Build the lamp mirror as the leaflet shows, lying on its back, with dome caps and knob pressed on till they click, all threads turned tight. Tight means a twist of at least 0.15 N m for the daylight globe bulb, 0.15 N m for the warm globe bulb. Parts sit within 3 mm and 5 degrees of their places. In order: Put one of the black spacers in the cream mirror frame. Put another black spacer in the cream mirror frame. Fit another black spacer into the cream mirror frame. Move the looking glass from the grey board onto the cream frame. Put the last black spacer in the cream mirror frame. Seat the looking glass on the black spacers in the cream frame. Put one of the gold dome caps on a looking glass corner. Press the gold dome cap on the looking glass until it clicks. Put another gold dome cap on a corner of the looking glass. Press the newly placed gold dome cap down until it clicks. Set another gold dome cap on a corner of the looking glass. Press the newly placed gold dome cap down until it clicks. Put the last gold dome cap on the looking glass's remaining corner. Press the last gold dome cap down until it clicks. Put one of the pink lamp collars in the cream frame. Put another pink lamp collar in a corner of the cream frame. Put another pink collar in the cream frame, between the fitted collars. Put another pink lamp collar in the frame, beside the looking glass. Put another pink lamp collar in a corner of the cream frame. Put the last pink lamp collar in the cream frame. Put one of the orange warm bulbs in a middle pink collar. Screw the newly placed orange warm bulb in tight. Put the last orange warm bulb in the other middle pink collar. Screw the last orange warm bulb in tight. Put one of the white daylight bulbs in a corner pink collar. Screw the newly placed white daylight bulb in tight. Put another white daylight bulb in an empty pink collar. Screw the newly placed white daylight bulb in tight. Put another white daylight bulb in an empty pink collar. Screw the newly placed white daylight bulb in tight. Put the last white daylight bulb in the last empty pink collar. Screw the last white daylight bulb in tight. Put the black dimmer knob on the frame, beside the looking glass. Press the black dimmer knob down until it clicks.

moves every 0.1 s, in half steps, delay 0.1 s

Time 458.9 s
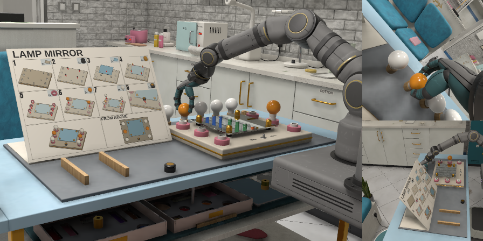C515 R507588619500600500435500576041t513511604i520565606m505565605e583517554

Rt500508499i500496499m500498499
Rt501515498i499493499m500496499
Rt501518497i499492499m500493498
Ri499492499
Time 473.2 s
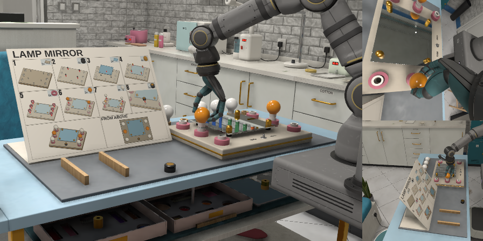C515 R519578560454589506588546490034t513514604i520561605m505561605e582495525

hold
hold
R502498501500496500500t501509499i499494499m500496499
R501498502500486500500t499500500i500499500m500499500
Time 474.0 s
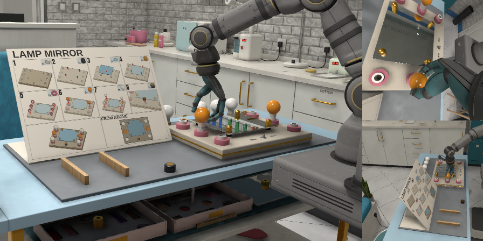C515 R519578560454589497589546505038t514513604i521564606m505563606e582495525

R497498512500350500500t500495500i500507500m500507500
R493498508500348500500t499497500i500505500e520496516
R493498508500348500500m501505500
R492500506500348500500m501501500
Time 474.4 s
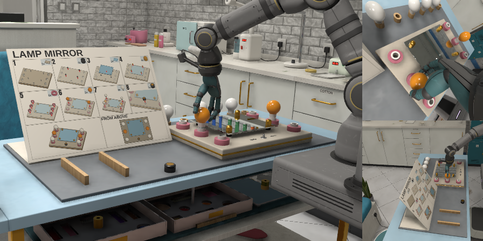C515 R518578560470589465558546568047t513509605i521569606m505569606e585494526

R491500503500348500500
R489500501500348500500
R490498499499350502500
R490498497499350502500
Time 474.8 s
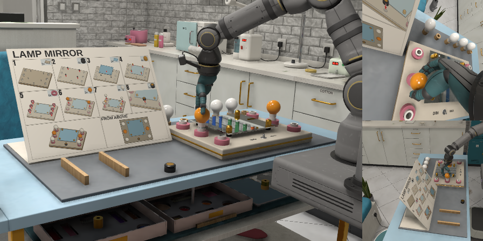C515 R518578560506589454489546588049t513508605i521570606m506570606e587494530

R493498494499350502500
R494498492500348500500t500501500e512520543
R497500491500348500500
R498500491500348500500
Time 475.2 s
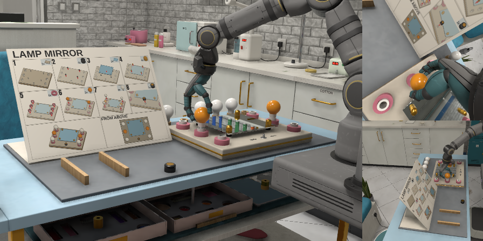C515 R517578560538589473428546551049t513508605i521570606m506570606e588496535

R500498492499348502500
R503498490499348502500
R505498491500348500500
R507500492500348500500
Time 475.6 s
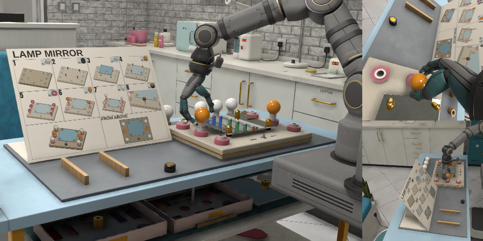C515 R517578559545589510413546481048t513509605i521570606m506570606e590500542

R509500492500348500500
R510500495498350499500e501534538
R511500497498350499500
R513500500500348500500
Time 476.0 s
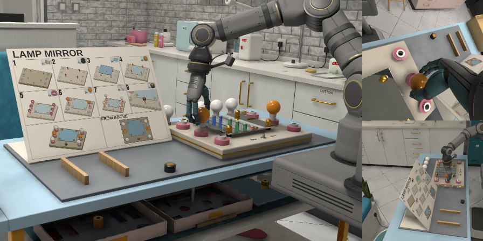C515 R518578559523589540456546423048t513509605i521570606m506570606e590505547

R512498501500348500500
R512498503500348500500
R511498505500350500500
R510500507500356500500e509518517
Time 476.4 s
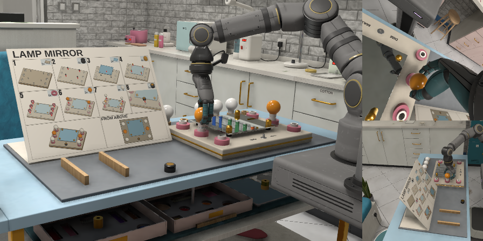C515 R518578559486589544527546416048t513509605i521570606m506570606e591509552

R509500505500396500500e508514515
R505500504501440498500
hold
hold
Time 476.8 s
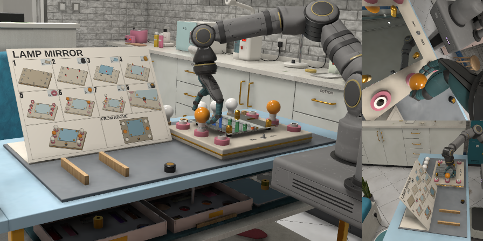C515 R519578559462589526573546449048t513509605i521570606m506570606e592511554

hold
hold
Rt500505500i499496500m500494500
R500498500499502502500
R500498500499506502500t500505500i500495500m500494500
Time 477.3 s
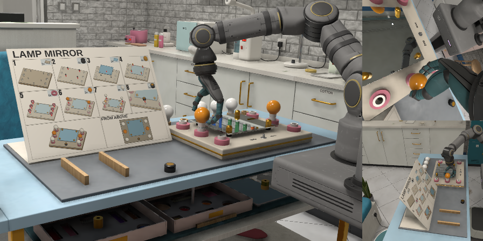C515 R519578559462589525574546451047t513510605i520569606m506569606e592511554

R500498500500508500500t500499500i500495500m500494500
R500500500500512500500i500494500m500494500
R500500500500522500500i500494500m500497500
R496500499500560500500t500501500i500498500m500498499
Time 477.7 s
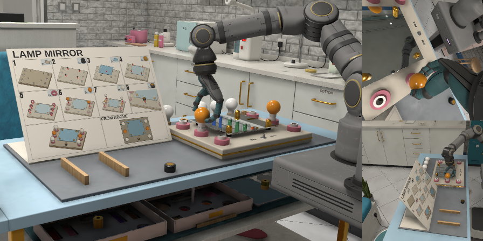C515 R519578559463589527572546448038t513511605i520563606m506562606e592511554

R495500496500604500500t500508499i500496499m500496498
R491500495500638500500t501515498i499493498m500492497
R488498497500656500500t501516497i499492498m499491497
R488498499500660500500t502517497i499492498m499491497
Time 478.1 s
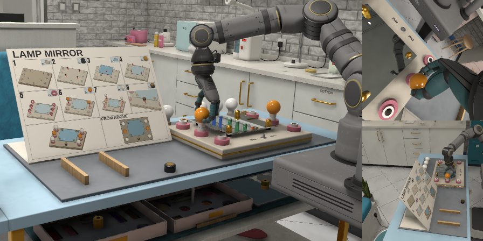C515 R518579559478589540543546422035t512513604i520561605m506561605e591510552

R487498500499662502500t502514498m499492498e498478479
R489498503499662502500t502512498i499494499m500493498e500476477
R490498505499662502500t502514498i499493499m500492498
R491498508500662500500t502516497i499492498m500491497
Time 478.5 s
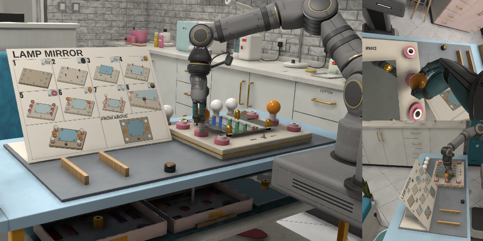C515 R518579559517589543468546417035t512513604i520560605m505560605e590506549

R495498511500662500500t502517497
R497498512500662500500
R499498512499660502500t503517497
R502498513502660501500
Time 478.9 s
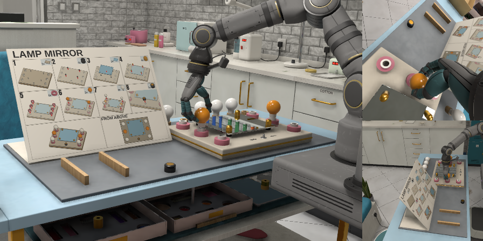C515 R517579559544589514416546473034t511513604i520560605m505560605e589501543

R505498512502662501500
R507498511502662501500
R510498509500662500500e495480461
R512498508500662500500
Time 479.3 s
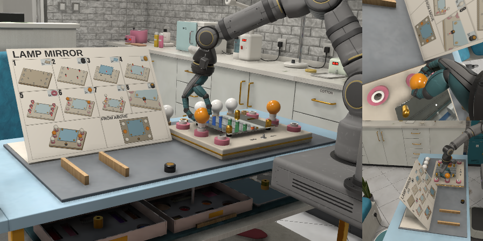C515 R517579560539589475426546548034t511513604i520560605m505560605e588497535

R513498504500662500500
R514498502500662500500
R515498498501662498500
R514498496501662498500t505517497
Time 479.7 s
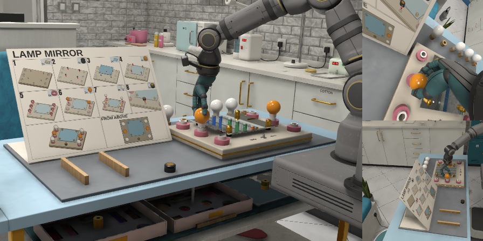C515 R518579561504589454490546588034t511514604i521560605m505561605e587494530

R512498493501662498500
R511498491501662498500
R508498488501660498500
R506498487501660498500
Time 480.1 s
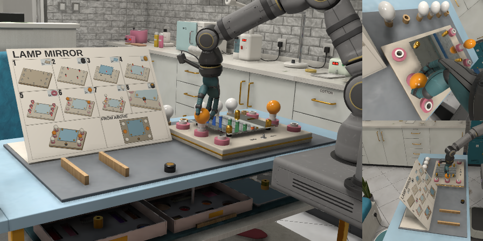C515 R518579560467589467562546563034t513514604i521561605m505561605e584494526

R503498488501652498500
R503498490500612500500
R502498494498566499500t502516497i498490498m500490497
R501498498498526499500
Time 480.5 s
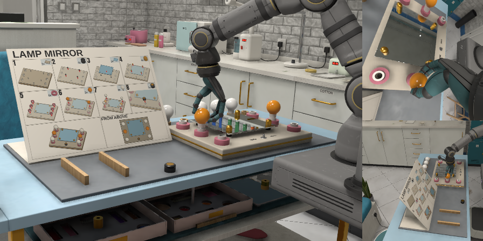C515 R519579560454589502589546497034t514514604i521561605m505561605e581495524

Rt501513498i498491499m500491498
Rt500510498i499493499m500492498
hold
R502498501500498500500t500505499i499496499m500496499
R502498501500494500500t500501500i500500499m499500500
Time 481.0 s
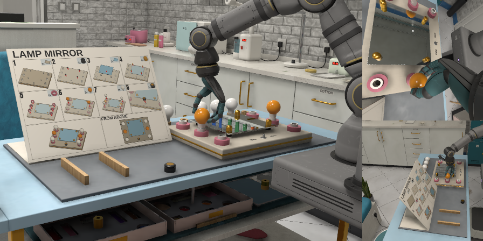C515 R519579560455589507588546487035t514514604i520561606m506561606e581495524

R501498502500470500500t500499500i500501500m500501500e508498507
R500498506500426500500t500499500i500502500m500502500
R499498510500386500500t500498500i500502500m500502500
R499498512500362500500t500497500i500502500m500503500
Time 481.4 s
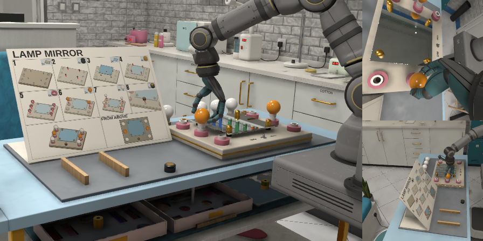C515 R519579559454589501589546499038t514512604i520564605m505563606e582495525

R497500512500354500500t499496500i500506500m500507499
R495500511500350500500i500505500m500508499
R493500510500350500500t499499500m500504500
R491498508500348500500
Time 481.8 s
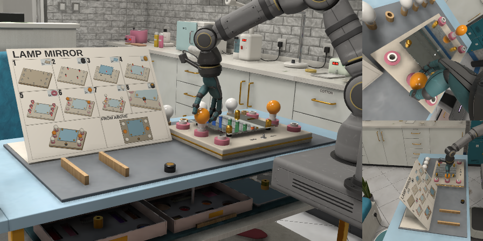C515 R518579560467589469565546561047t513509604i520569605m505569605e584494526

R491498503500350500500m500499500
R491498502500350500500
R490500499500350500500e516506530
R490500497500348500500
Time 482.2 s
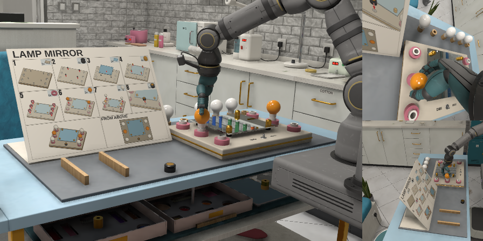C515 R518579560501589454499546589048t513509604i520570605m505570605e586494529

R491500495499348502500
R493498494499350502500
R496498493499350502500
R497498491500350500500
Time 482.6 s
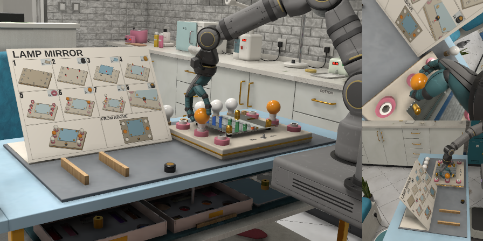C515 R517579560534589469434546559048t513509604i520570605m505570605e588496534

R498500491500350500500
R501500490500350500500e507532548
R503500490500348500500
R507498492500348500500
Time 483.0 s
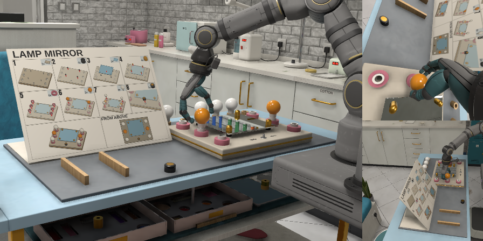C515 R517579559546589504412546492048t513509604i520570605m505570605e589500541

R509498492498348499500
R510498495498350499500
R509500497498350499500
R511500497500350500500
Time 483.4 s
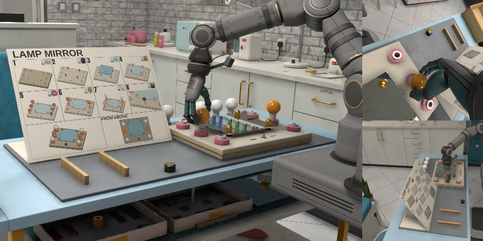C515 R518579559528589537447546429048t513509604i520570605m505570605e590505547

R513500500500350500500e505526526
R512498501500350500500e505524524
R510498503500374500500
R508498502500418500500
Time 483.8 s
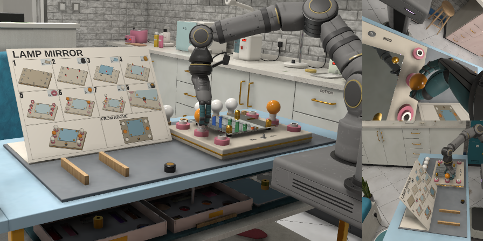C515 R518579559492589545516546413048t513509604i520570605m505570605e591509551

R504500501
hold
hold
hold
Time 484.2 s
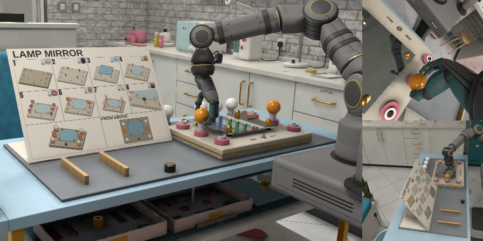C515 R518579559476589540546546424048t513509604i520570605m505570605e591510553

Rt500503500i500497500m500497500
R500498500500504500500t500505500i500495500m500495500
R500498500500506500500i500495500m500495500
R500498500500508500500t500505500i500495500m500495500
R500500500500510500500t500499500i500495500m500495500
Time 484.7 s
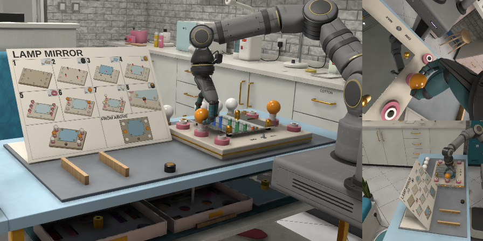C515 R518579559477589540544546423041t513512605i520565605m505565605e591510553

R500500500500522500500i500495500m500495500
R498500499500560500500i500495500m500495500
R494500500500604500500i499500500m500498500
R489498501500640500500t500508499i499497499m500497499
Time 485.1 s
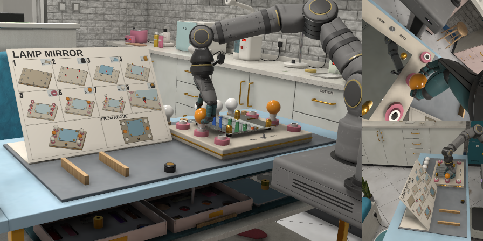C515 R518579559485589544530546416038t513511605i521561606m505561606e591509552

R487498502500656500500t501517497i499493498m500493497
R488498505499662502500t502522496i499489498m500490497
R489498507499662502500i499490498m499490497e502472473
R491498510499664502500t502521496i499489498m499489497e503470470
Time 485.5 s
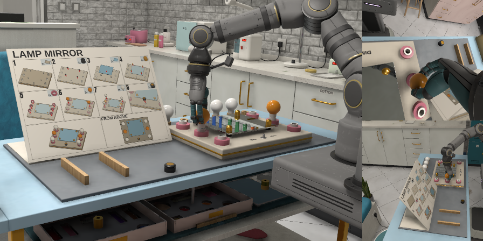C515 R518579559522589541458547422034t512514604i520560605m506561605e590506548

R493498510499664502500e500470465
R497498512499664502500
R499498512500662500500
R502498513500662500500
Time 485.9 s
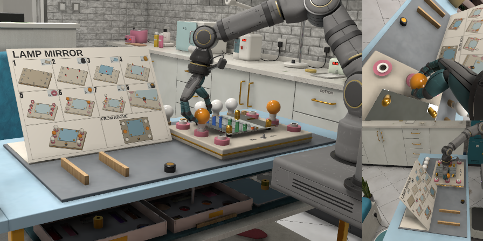C515 R517579560545589508413546484034t511514604i521560605m505561605e590501543

R504498514500662500500
R509498513502664501500
R512498510502664501500t504520496i498489497
R512498508502664501500
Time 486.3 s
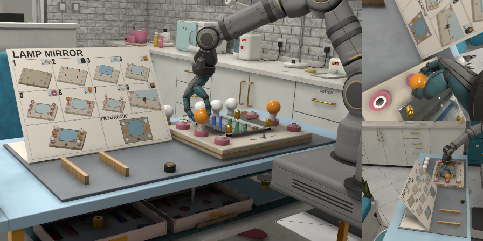C515 R517579560535589470433546558034t511514604i521560605m505561605e588497535

R513498504500664500500
R515500500500662500500
R515500498500658500500e489496480
R511498497501634498500
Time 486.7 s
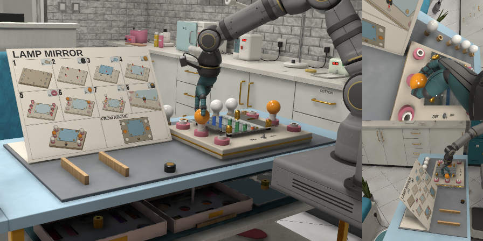C515 R518580561498589454503546589034t512514604i520560605m505561605e586494529

R509498497501606498500
R507498496501582498500
R506498495500570500500
R506498495500568500500
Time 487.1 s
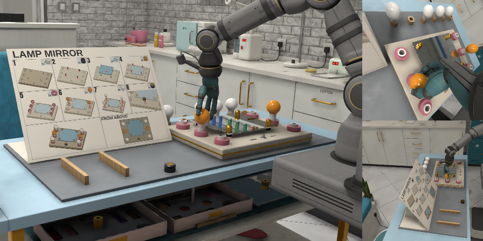C515 R518580561472589464553546572034t513514604i520560605m505561606e585494527

R506498495498566499500
R504498495498568499500
R504498495498566499500
R504498493500566500500
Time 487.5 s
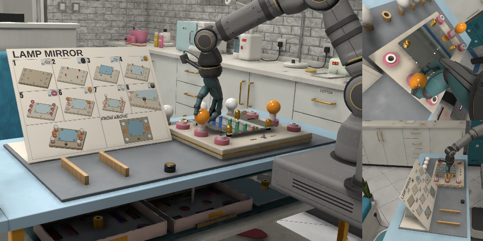C515 R519580560461589476575546547034t512514604i520560605m505561606e584494526

R502498492500566500500
R502498492500568500500
R502498494498568499500t506520496i498488497m500488496
R502498492498568499500
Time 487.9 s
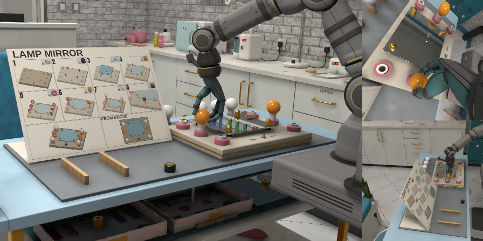C515 R519580560455589492587546518034t510515604i521560605m505561606e583495525

R502498492498564499500
R502498494498546499500
R501498496498528499500
Rt509520496i497488497
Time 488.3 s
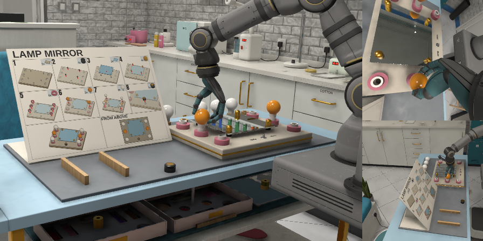C515 R519580560454589506588546490034t509514604i522560605m506561606e581495525

R502498501500498500500
hold
Rt511520496
hold
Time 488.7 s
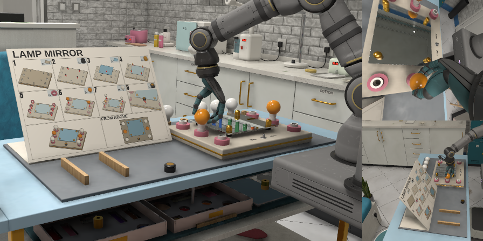C515 R519580560455589506588546490034t510514604i521560605m506561605e581495525

hold
Rt509517497i497490498m499491497
Rt503506499i499496499m500496499
R502496501t499500500i500501500m500501500
R502492501t499499500m500501500
R502478501t500499500i500502500m500502500
R501460502t500498500i500502500m500502500
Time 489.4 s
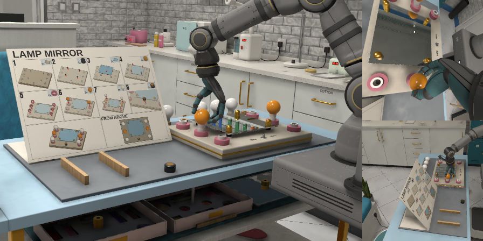C515 R519579560455589506588546490038t510512604i521562606m506563606e581495525

R502446507500496500500t501495500i500505500m500505500
R501438517501490498500t501491500i499511499m500510499
R507446540500472494500t502488500i499514499m499515498
R512458566499452489500t502492500i499510500m499510499
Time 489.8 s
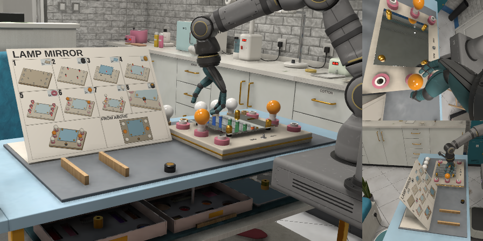C515 R519571561455589505589546492053t511506604i521571605m506571606e583494524

R516474592500432485500
R520486608503418482500m500499500
R522494617506412481500
R521498619508408481500
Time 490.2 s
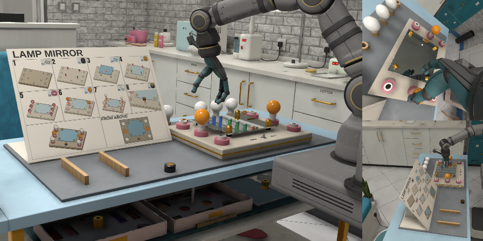C515 R522567574463592490589538525066t512500604i520578606m505579605e582496528

R521500619511408483500
R521500619513408485500
R522500617515408486500
R522500617516408488500
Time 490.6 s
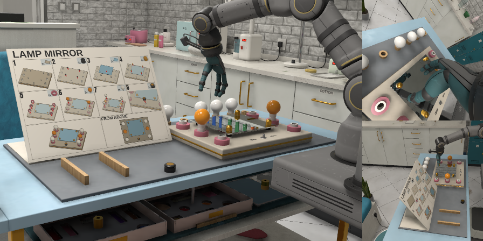C515 R525567592480596480568528567066t513500604i520578606m505578605e580501534

R522500617519406491500
R522500617521406494500
R524500616522406496500
R524502616521408498500
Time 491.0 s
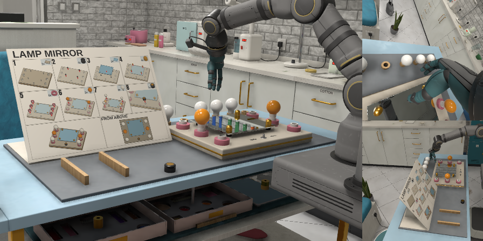C515 R529567611495598483527518595066t513500604i520578606m505578605e582502539

R524506616523408500500
R523512613522408504500
R522524602519416506500
R520540589517428507500
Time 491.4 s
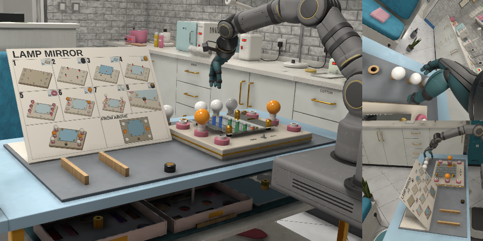C515 R533569629502600493478508597066t513500604i520578606m505578605e588505546

R515548563513450506500
R509550540509470505500
R503536518
R502520507501494502500
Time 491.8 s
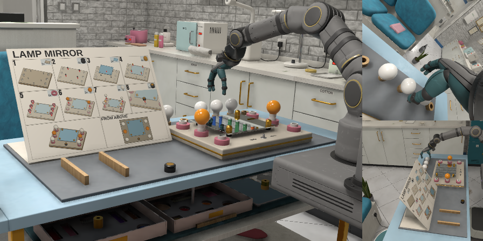C515 R535576639501600500452501588066t513500604i520578606m505578605e594511555

hold
hold
hold
hold
R498522499t500505500i500496500m500495500e504508507
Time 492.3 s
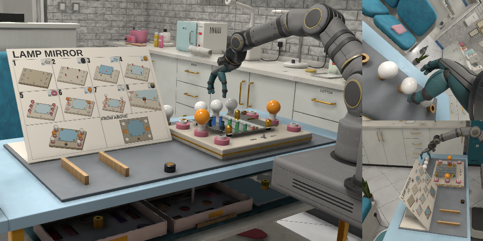C515 R535577640500600500450500587066t513500604i520578606m505578605e595513556

R498544499499498502500
R498560499t500505500i500496500m500495500
R500560500t500505500i500496500m500495500
R501542498500500500500t500505500i500496500m500495500
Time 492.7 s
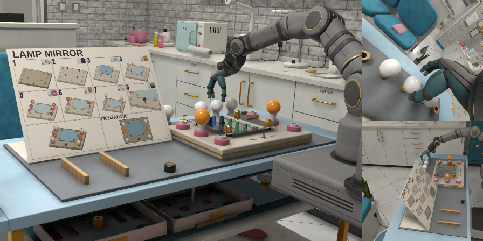C515 R535583640500600500450500586057t513504604i520575606m505573605e596514558

Rt500505500i500496500m500495500
Rt500505500i500496500m500495500
Rt500505500i500496500m500495500
Rt500504500i500495500m500495500
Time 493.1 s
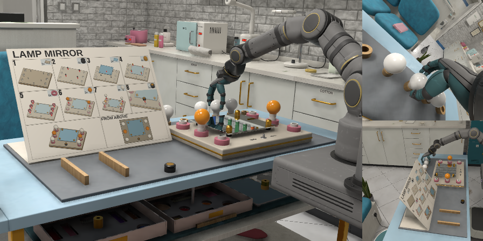C515 R535588639500600500450500586047t513510604i520570606m505568605e595516559

Rt500504500i500495500m500496500
Rt500499500i500495500m500501500
Ri500494500
Rt500501500i500499500m500499500
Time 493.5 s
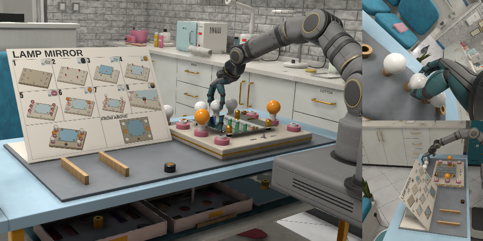C515 R535588639500600500450500586041t513512605i520565606m505565605e595516558

Rt500509499i499498499m500496499
Rt501516498i499495499m500493499
Rt501516498i499493499m500493499
R499488502t501514498
